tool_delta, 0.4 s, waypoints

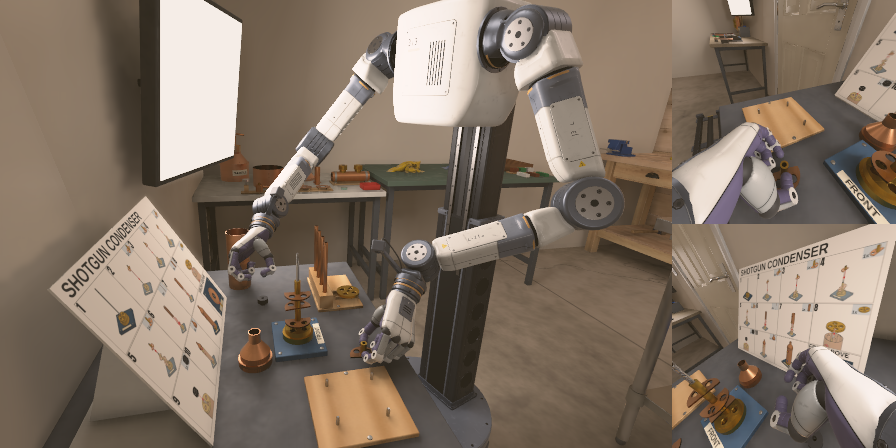R -162 374 728, 42 64 -64, -84 0 -55, 11, tips 17 29 106, 18 65 107, 6 44 74, -10 40 66, -21 39 59. L 61 454 593, -61 79 -4, -7 0 100, 12, tips 17 -28 106, 17 -66 108, 6 -43 74, -10 -40 66, -22 -39 60. Base. Camera 464, 1 31 95, 100 -3 0

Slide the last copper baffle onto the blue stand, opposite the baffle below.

R500500500500500500501t500500500i500500500m499500500r500500500l500499500 L500500499500500500493t501495500i501505500m500500500r500500499l500500500 B500500500
